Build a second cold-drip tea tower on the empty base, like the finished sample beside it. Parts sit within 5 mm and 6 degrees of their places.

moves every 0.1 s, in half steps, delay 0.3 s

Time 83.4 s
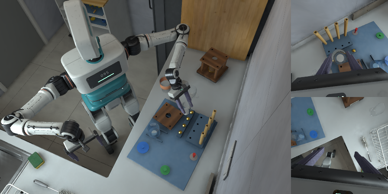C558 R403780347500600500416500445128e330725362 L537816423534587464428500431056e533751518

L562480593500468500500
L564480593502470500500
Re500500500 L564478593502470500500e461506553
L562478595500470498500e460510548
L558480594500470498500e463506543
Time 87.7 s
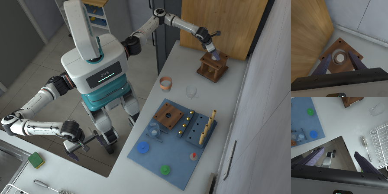C558 R403780347500600500416500445128e330725362 L596817528549587509518500402074e500754562

L471446493
L461430490500500500466e478502513
L455434475500502500500
L456450457500506502500
L456474432499508504500
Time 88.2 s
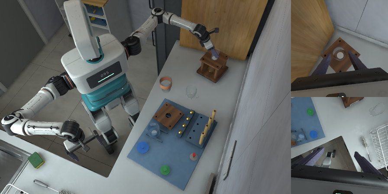C558 R403780347500600500416500445128e330725362 L591808527549587509517500402074e497753563

L456492408499510504500e524498488
L457504398499514506500e536500479
L462510397499516506500e543498472
L464516397499516506500e548492465
L464520395499516506500e551494460
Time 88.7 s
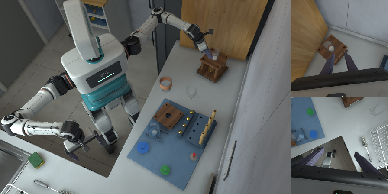C558 R403780347500600500416500445128e330725362 L579799509548588505510500401040e498752563

L466522395499518506500e552496456
L466524397499518506500
L466526397499520506500
L468526398501520506500
L468526398501520506500
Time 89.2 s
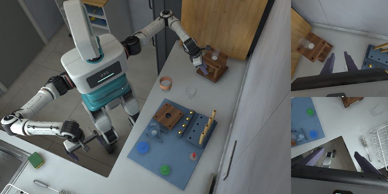C558 R403780347500600500416500445128e330724362 L569804481543590498495500400040e511751553

L468526398499520506500
L466526397499522506500
L468526398501522506500
L468526398501522506500
L468526398501520506500
